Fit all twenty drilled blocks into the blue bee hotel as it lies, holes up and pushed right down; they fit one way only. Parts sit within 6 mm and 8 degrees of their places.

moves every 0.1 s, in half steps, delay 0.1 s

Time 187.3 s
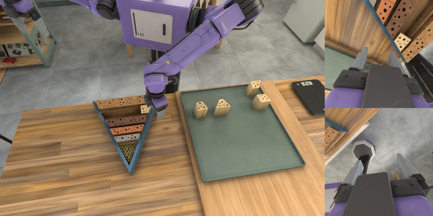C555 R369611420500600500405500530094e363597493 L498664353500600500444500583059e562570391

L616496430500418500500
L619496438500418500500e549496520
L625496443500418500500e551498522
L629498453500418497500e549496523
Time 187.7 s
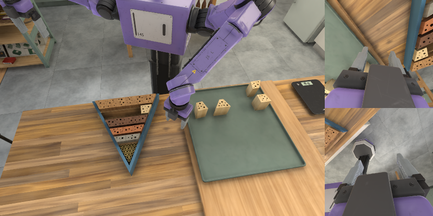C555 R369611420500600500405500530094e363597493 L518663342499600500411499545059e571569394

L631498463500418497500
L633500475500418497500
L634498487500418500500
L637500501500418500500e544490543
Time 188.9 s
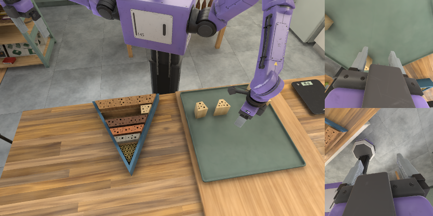C555 R369611420500600500405500530094e363597493 L586664351499600500448499415059e584558417

L607500584500418497500e444462520
L603502589501420499500e455472516
L599504596501426499500e462480509
L597506599501440499500e468486503
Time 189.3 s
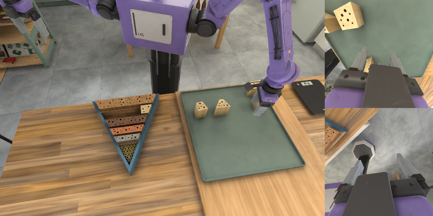C555 R369611420500600500405500530094e363597493 L604664366499600500494500400059e576553420

L589506598501456499500e476492494
L569512579501474499500e487500488
L548516554e496506483
L527516530e499506486
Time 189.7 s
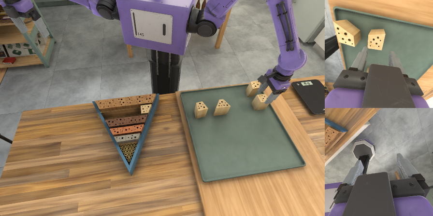C555 R369611420500600500405500530094e363597493 L617666379500600500514500401059e573551420

hold
hold
hold
L499500501500500500500
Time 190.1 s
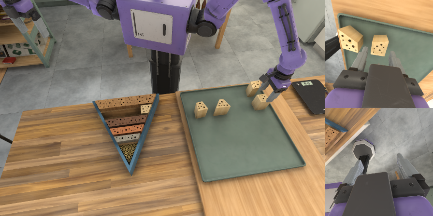C555 R369611420500600500405500530094e363597493 L619667382500600500515500401059e573552418

L500502500
L500512500e499506486
L499524499e497512473
L499532499e499514469
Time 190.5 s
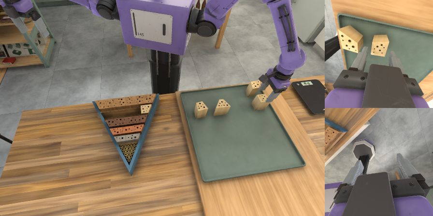C555 R369611420500600500405500530094e363597493 L619669382500600500515500401059e573553416

L499532499e502514472
L500522500e500512479
L500514500e498508485
Le497504492
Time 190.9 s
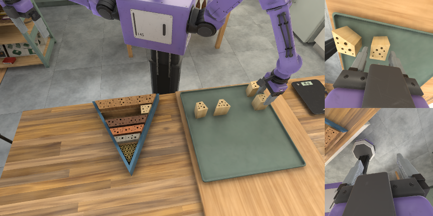C555 R369611420500600500405500530094e363597493 L619674382500600500515500401059e573555412

L500502500500500500460
L500500500500500500460
L500500500500500500460
L500500500500500500490
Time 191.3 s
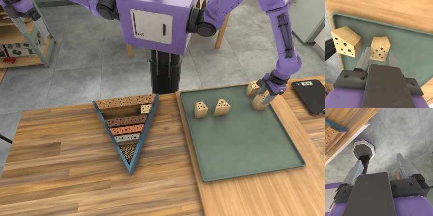C555 R369611420500600500405500530094e363597493 L619674382500600500515500401045e573556412

L500496500500500500490
L500478500500500500490e480492501
L500454500e460486502
L500424503e433482499
L497404500e418482498
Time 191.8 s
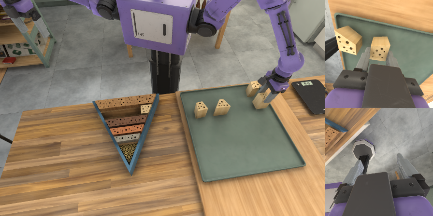C555 R369611420499600500405499530094e363597493 L619668382500600500515500401045e567554412

L484402485500502500500e413486497
L467414468500506500500e415494493
L443442440500520500500e427500491
L423468419500536500500e440502491
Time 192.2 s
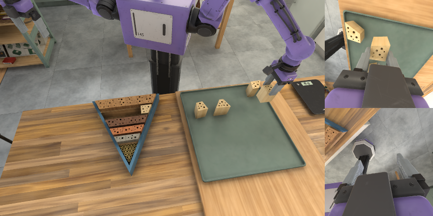C555 R369611420500600500405500530094e363597493 L614652377501600500511500401045e552552411

L406486407501554501500e455502496
L397494406501568501500e466502499
L394496409499578501500e472502501
L390496413499582501500
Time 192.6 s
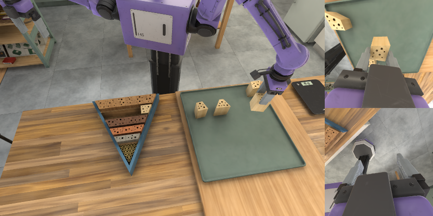C555 R369611420500600500405500530094e363597493 L597651361501600501474501403045e545552410

L386496418499582501500
L383496420499582501500
L378496426499582501500
L375496432499582501500
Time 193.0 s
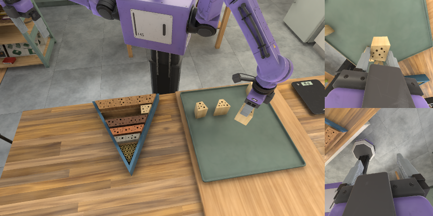C555 R369611420500600500405500530094e363597493 L577650347500600500431500427045e540553410

L371498442500582500500
L369498451500582500500
L365498461499582501500
L363498470500582503500
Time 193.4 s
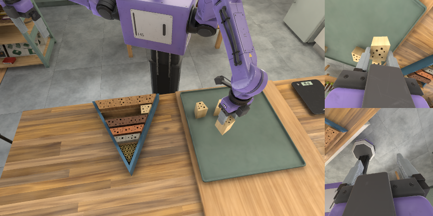C555 R369611420500600500405500530094e363597493 L557650339501600500407501463045e537554409

L360498481500582503500
L361500492500582500500
L360500505499582501500
L361500516499582501500
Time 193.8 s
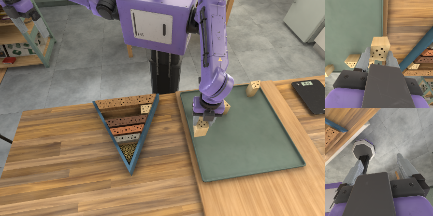C555 R369611420500600500405500530094e363597493 L530650336501600500402501518045e532555410

L363498529500580503500
L367500539500580500500
L371500550500582500500
L374502558500582500500
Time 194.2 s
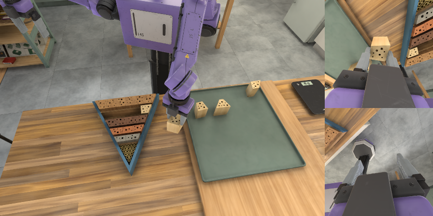C555 R369611420500600500405500530094e363597493 L506650342501600500422501563045e528555412

L377502567501582501500
L382504573501580501500e495496509
L385504579501574501500e496498507
L391504582501568501500e500500500
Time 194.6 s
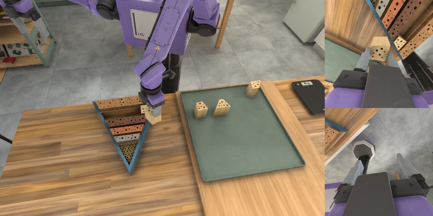C555 R369611420500600500405500530094e363597493 L485651354501600500461500592045e525554415

L400510580501552501500e493504499
L413518572500534503500e492508490
L439530552500518503500e487512488
L463536531e485514487
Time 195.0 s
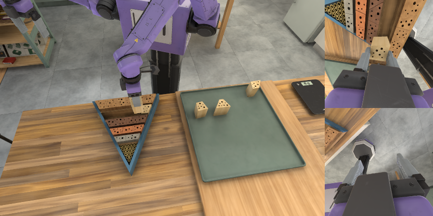C555 R369611420500600500405500530094e363597493 L469654367500600500485500599045e524556414

L485528513
hold
hold
hold
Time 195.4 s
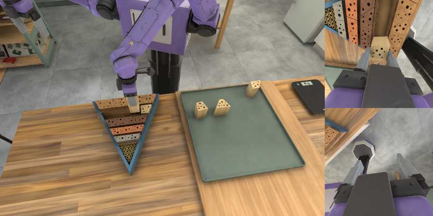C555 R369611420500600500405500530094e363597493 L467657368500600500486500599045e522557413

hold
L500506500
L501516499
L501526499
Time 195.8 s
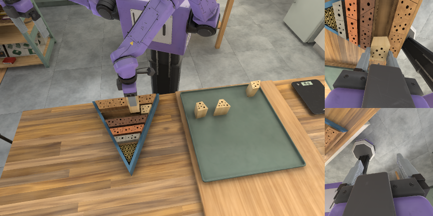C555 R369611420500600500405500530094e363597493 L467658368500600500486500599045e522557413

L501532499e496512483
L500536500e502514474
L501536501e500516476
L500530500e496512483
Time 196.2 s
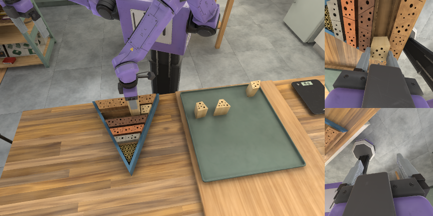C555 R369611420500600500405500530094e363597493 L467665368500600500486500599045e521560409

L501526501e494510489
L503528500
L506534503
L507536501
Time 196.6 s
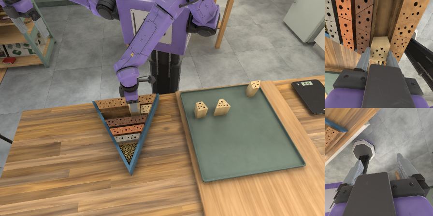C555 R369611420500600500405500530094e363597493 L468670368500600500486500599045e520562407

L504536501
L503532500
L501526501
hold
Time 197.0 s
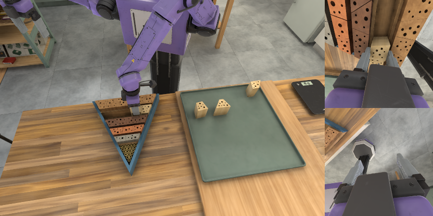C555 R369611420500600500405500530094e363597493 L468676368500600500486500599045e518564405

L501506501
hold
hold
L500500500500500500510
L500500500500500500507
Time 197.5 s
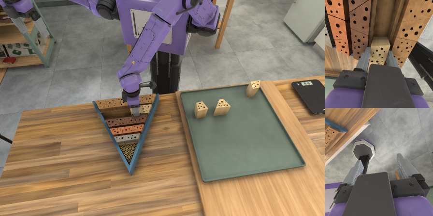C555 R369611420500600500405500530094e363597493 L468677368500600500486500599049e518564405

hold
hold
L500494500
L500486500
L500482500
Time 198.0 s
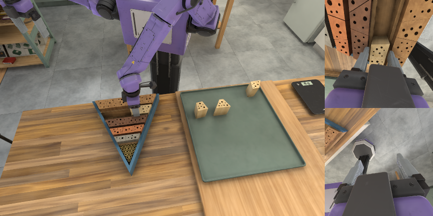C555 R369611420500600500405500530094e363597493 L468676368500600500486500599052e518564405

L501484501
L501496501500500500474
L500510500
L500518500
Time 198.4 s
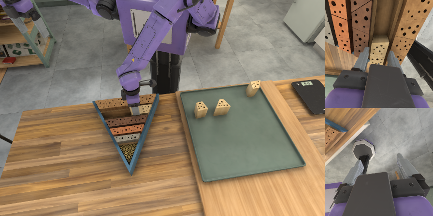C555 R369611420500600500405500530094e363597493 L468674368499600500486500599027e519563406

L501518499
L501512499
hold
L500492500
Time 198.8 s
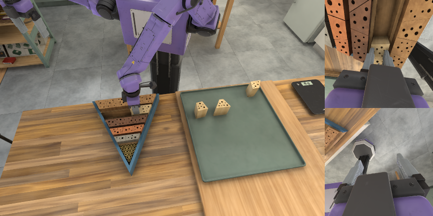C555 R369611420500600500405500530094e363597493 L469677368500600500486500599026e518565405

L501472499
L512448490500498500533
L530428473
L557432455500496500500
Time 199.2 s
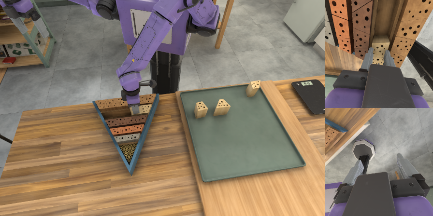C555 R369612420500600500405500530094e363597493 L469671367500600500485500599058e522561407

L585452437500494500500
L607476436500494500500
L622490446501494499500
L630496470501494499500
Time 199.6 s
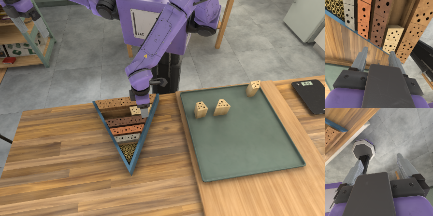C555 R369611420500600500405500530094e363597493 L484663357499600500482500598059e534558405

L634498492501492499500
L635500512499492499500
L633502526499492499500
L631504538
